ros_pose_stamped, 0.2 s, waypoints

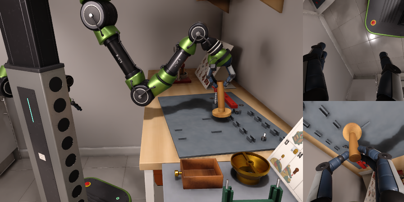R 238 -705 1058, 28 -4 -96, -5 100 -6, 18, tips 0 -17 144, 12 18 146, -12 18 146. L 190 220 747, 30 0 -95, -95 0 -30, 126, tips 0 75 145, 12 -74 147, -12 -74 147. Base. Camera -684 -927 1339, 80 49 -36, 51 -86 -4
right_pose: {position: {x: 0.2383, y: -0.7047, z: 1.0583}, orientation: {x: -0.030, y: 0.989, z: -0.027, w: 0.141}}
right_gripper: {position: 0.0176}
right_thumb: {thumb_x: 0.0000, thumb_y: -0.0166, thumb_z: 0.1438}
right_index: {index_x: 0.0115, index_y: 0.0181, index_z: 0.1457}
right_middle: {middle_x: -0.0115, middle_y: 0.0181, middle_z: 0.1461}
left_pose: {position: {x: 0.1903, y: 0.2201, z: 0.7468}, orientation: {x: -0.698, y: 0.700, z: -0.106, w: 0.108}}
left_gripper: {position: 0.1261}
left_thumb: {thumb_x: 0.0000, thumb_y: 0.0751, thumb_z: 0.1454}
left_index: {index_x: 0.0115, index_y: -0.0740, index_z: 0.1466}
left_middle: {middle_x: -0.0115, middle_y: -0.0740, middle_z: 0.1466}
base: {forward: 0.0000, left: 0.0000, turn_left: 0.000}

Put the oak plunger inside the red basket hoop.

right_pose: {position: {x: 0.3119, y: -0.6920, z: 1.0898}, orientation: {x: -0.080, y: 0.979, z: -0.078, w: 0.169}}
right_gripper: {position: 0.0030}
right_thumb: {thumb_x: 0.0000, thumb_y: 0.0104, thumb_z: 0.1298}
right_index: {index_x: 0.0115, index_y: -0.0059, index_z: 0.1357}
right_middle: {middle_x: -0.0115, middle_y: -0.0069, middle_z: 0.1352}
left_pose: {position: {x: 0.1905, y: 0.2201, z: 0.7467}, orientation: {x: -0.698, y: 0.700, z: -0.106, w: 0.107}}
left_index: {index_x: 0.0115, index_y: -0.0741, index_z: 0.1465}
left_middle: {middle_x: -0.0115, middle_y: -0.0741, middle_z: 0.1465}
base: {forward: -0.0001, left: 0.0000, turn_left: 0.000}
